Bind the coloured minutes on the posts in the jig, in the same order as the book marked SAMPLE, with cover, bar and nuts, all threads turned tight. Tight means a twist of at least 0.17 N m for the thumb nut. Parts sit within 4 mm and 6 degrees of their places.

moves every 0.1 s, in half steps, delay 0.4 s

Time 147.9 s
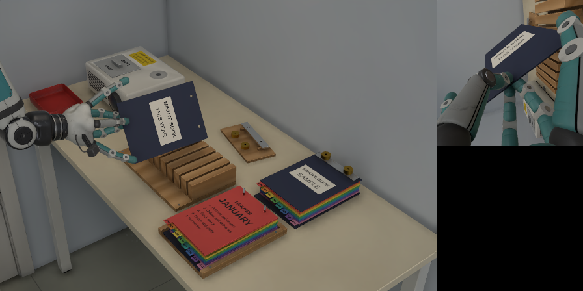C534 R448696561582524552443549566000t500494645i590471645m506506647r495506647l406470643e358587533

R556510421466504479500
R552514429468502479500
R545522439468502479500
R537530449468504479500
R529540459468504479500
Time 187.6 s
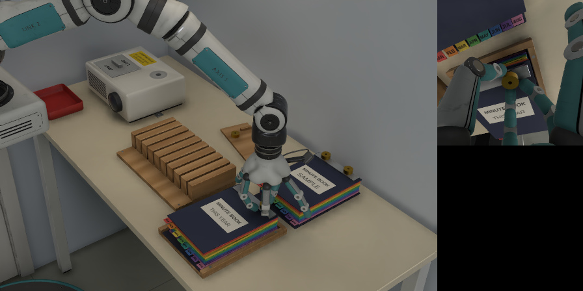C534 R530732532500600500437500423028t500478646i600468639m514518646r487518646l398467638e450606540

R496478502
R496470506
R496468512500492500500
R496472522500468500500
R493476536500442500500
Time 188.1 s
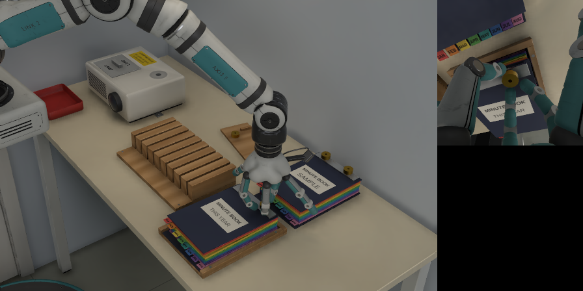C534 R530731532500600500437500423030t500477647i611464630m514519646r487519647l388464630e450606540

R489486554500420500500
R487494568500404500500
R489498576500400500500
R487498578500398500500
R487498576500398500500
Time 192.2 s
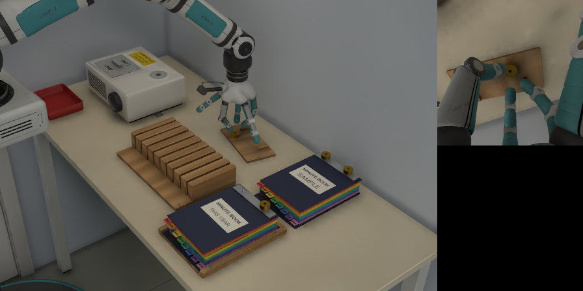C534 R516737626500600500571500571030t500477647i612463630m514519646r487519647l387463629e444613588

R498524498
R498522498
R498516500
hold
hold
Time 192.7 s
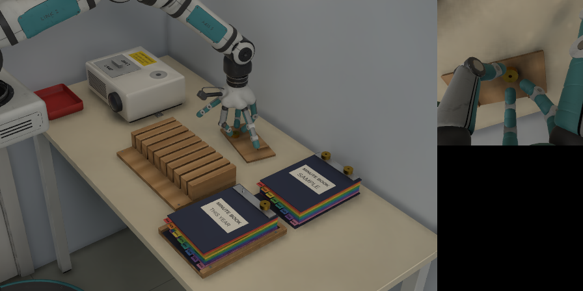C534 R516742626500600500571500571030t500477647i612463630m514519646r487519647l387463629e445616588

R500498498t500501500r500499500
Rt500505500m497497500r502496500
Rr503496500
Rt500504500m497496500r503496500
Rt500503499m498498499r502497499
Rt500510495i496502504m495493496r505493496l505502505
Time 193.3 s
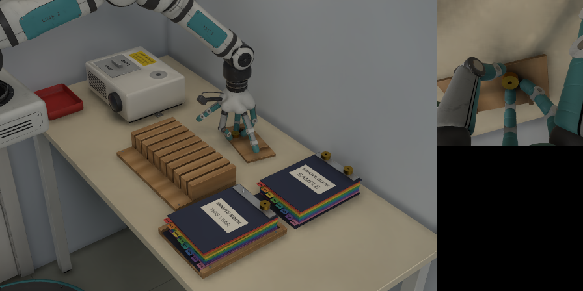C534 R516745626500600500571500571030t500477647i612463630m514519646r487519647l387463629e446618589

Ri494502505l506502505
R498490498i494502505r505494496l506502505
R498480498i494502505l506502505
R498466500i494502505l506502505
R498458498498500500500i494502505m495493496r505493496l506502505
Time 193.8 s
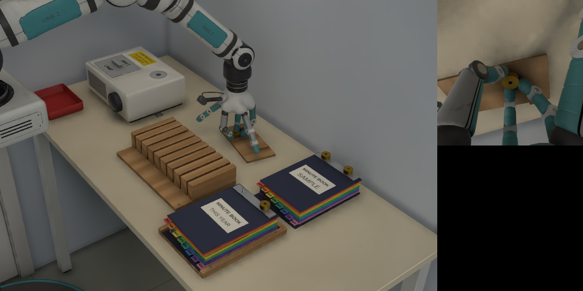C534 R516745626500600500571500571021t500482647i612463630m511516646r489515647l387463629e446618588

R500440494i494502504l506502504
R500428488l505502503
R501434462500502500500r505494496l504501502
R499454430500504500500i496501502m495494496l505502503
R502476408500506500500i495502503l506502503
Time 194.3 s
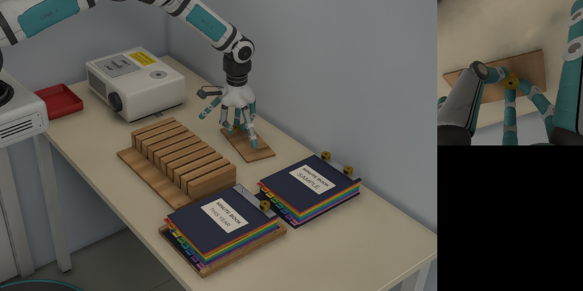C534 R516739626500600500571500571019t500483646i603467638m511515646r490514646l397467638e444614588

R504490398500506500500
R504498396500506502500i495502502l504501502
R502498396500506502500l504501502
R502498396500506500500
R502496396500506500500t500509495i498501501
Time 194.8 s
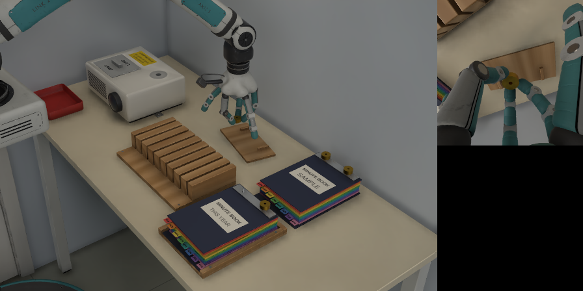C534 R516725613500600500573500569019t500483646i596469642m511515646r490514646l405469643e441601580

R502498398500506500500
R502498398498506500500
R500498396498506500500
R502498398500506500500
R502498404500506500500m495493495r506493495
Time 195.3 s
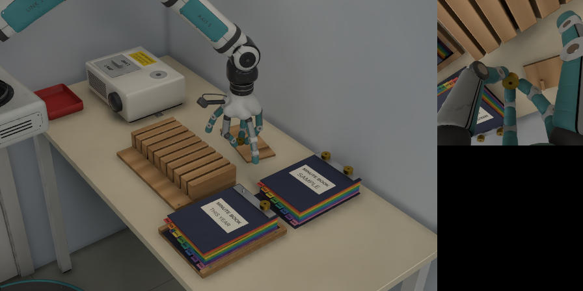C534 R517725588500600500576500565019t500483646i591471644m511515646r490514646l410471645e443595566

R502498412
R501506434498504498500m495493496
R501516458t500510494m494492495r506492495
R498514482t500511494
Rm493492495
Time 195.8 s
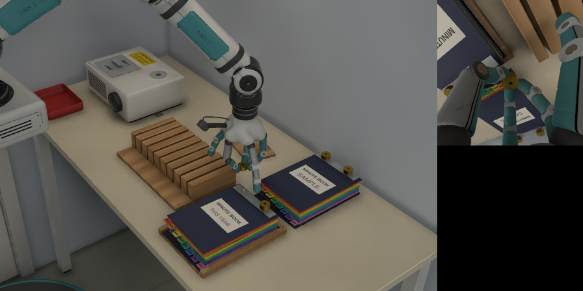C534 R518725560499600501580500561019t500483646i589471645m511515646r490514646l411471645e443593553

Rt500512493r507491494
hold
hold
Rm493491494
hold
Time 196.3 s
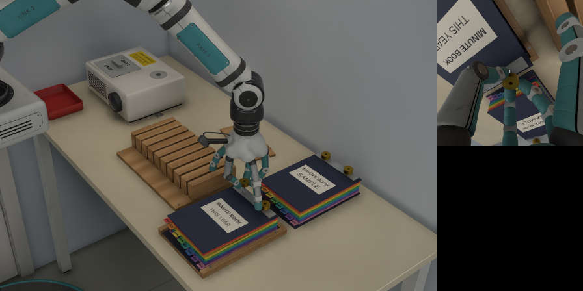C534 R519728547500600500581500559019t500484646i589471645m511515646r490514646l411471645e444595548

hold
R496498500
hold
hold
hold
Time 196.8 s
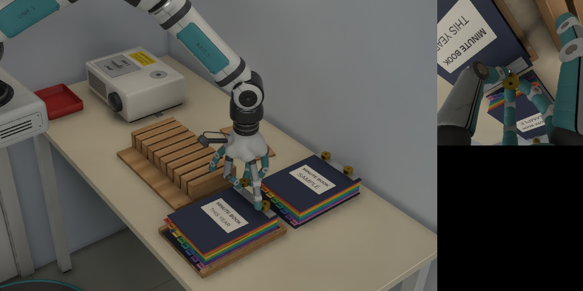C534 R519728548500600500581500559018t500484645i589471645m511515645r490514646l411471645e444595548

R498500500
R498502500
R498504500
R500504500502500502500
R500506500
R498506500500500500500
R496508500
R496508500
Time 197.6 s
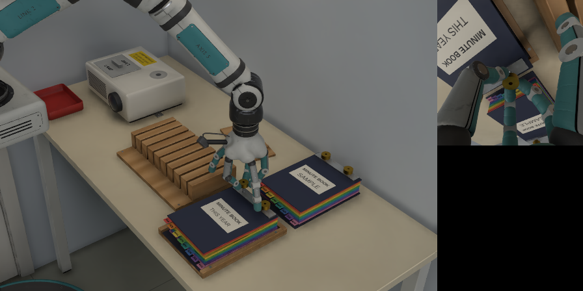C534 R518729548500600500581500559018t500484645i589471645m511515645r490514646l411471645e445595548

R498508500
R498506500
R498504500
Rr508491493
Rt500512493
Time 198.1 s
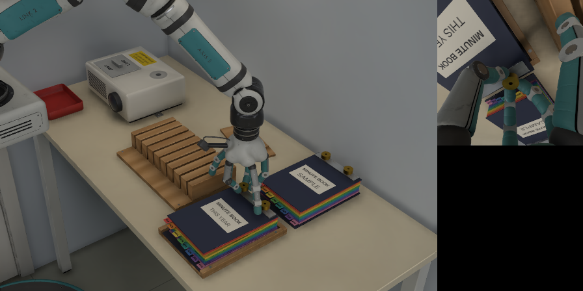C534 R518732548499600500581500559018t500484645i589471645m511515645r490514646l411471645e446597548

Rm492491494r509491493
R498500500500502500500t500513492m492490493r509490493
R496500500500534500500t500514492
R496500500500576498500
R496500502500600498500m491490493r509489493
R496498502500606500500
R498500500500606500500
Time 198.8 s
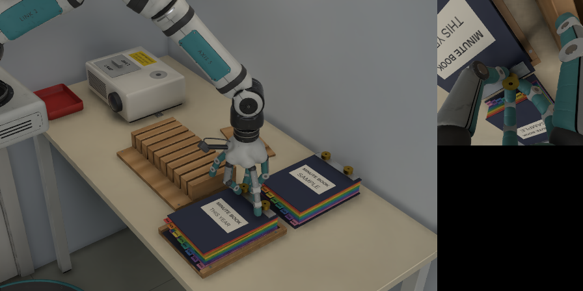C534 R519732548499600500581500558018t500484645i589471645m510515645r490514645l411471645e446598548

R498500500500606500500
R498498500500606500500
R498500500500604500500
R498500500500604500500
R498500500500604500500
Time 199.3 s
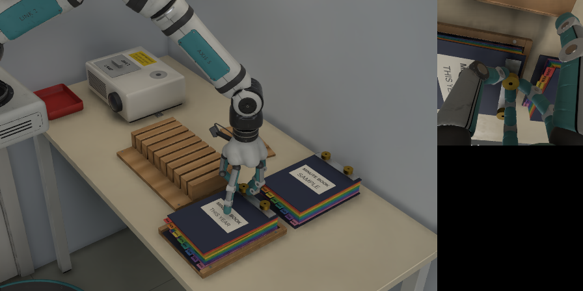C534 R518732548500600500599500487018t500484645i589471645m511515645r490514646l411471645e446597548

R498500500500606498500
R498500500500606498500
R498500498500604500500
R498500498500604500500
R498500498500596500500
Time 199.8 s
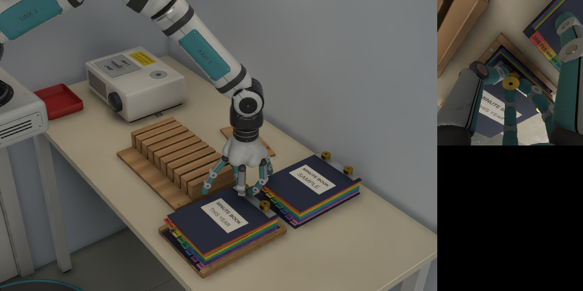C534 R518732548499600500536500407018t500484645i589471645m511515645r490514646l411471645e446598548

R498500498500558498500t500513493m491491494r508490493
Rt500509495m494494496r506493495
R496500498500502500500t500503499m498498499r502498499
Rt500499500m501500500r500501500
Rm500501500
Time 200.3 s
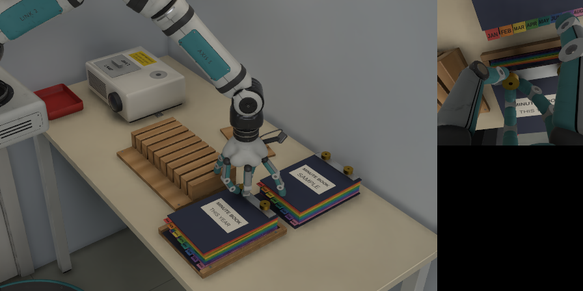C534 R518732548500600500444500417018t500484645i589471645m511515645r490514646l411471645e446598548

Rt500500499m500501500r500501500
Rt500500499m500501500r499501500
R498498500t500498500m502503500r498502500
Rt500498500m502502500
Rm501501500
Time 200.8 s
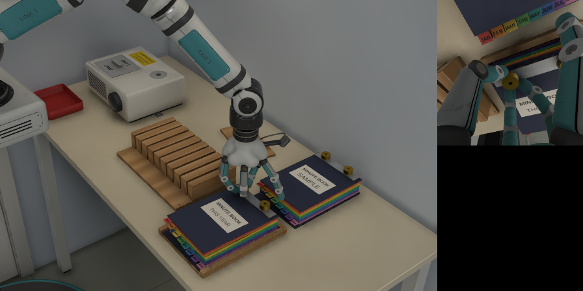C534 R518732548500600500437500422021t500481646i589471645m512515646r490515646l411471645e446598548

Rm500499500r500501500
Rm499499500
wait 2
R498486500t500499500i511496494m500501500r499501500l489496494
R498474500t500498501i516494491m501502501l485495491
R498468500i517494489r498501501l485495491
R498468500i512496491l488496491
R498478500t500499500l490497492
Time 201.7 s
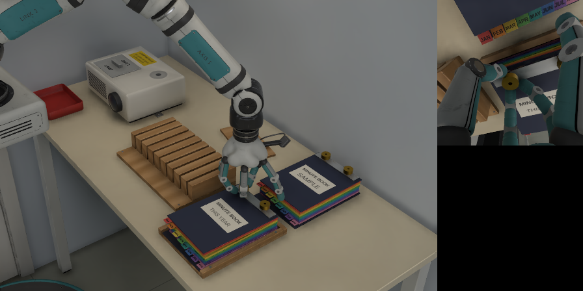C534 R518733548500600500437500422026t500479646i589471645m512517646r488517646l411471645e446598548

Rr500501500l495499496
hold
Rl497499497
Rt500499500i507498493m501501500r499501500
Rt500490503i503499497m506508503r494508503l502500501
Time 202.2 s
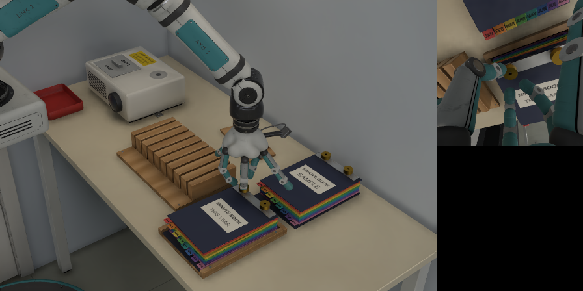C534 R518726548500600500437500422029t500477647i606465635m513518646r486518647l393465634e444594548

Rt500470506i494502504m519526506r481525506l511503508
Rt500447504i483505511m531543504r469542504l520507514
Rt500448498i480506511m533546497r467545497l522507513
Rt500464495m524533494r476533494l517506509
Rt500480494
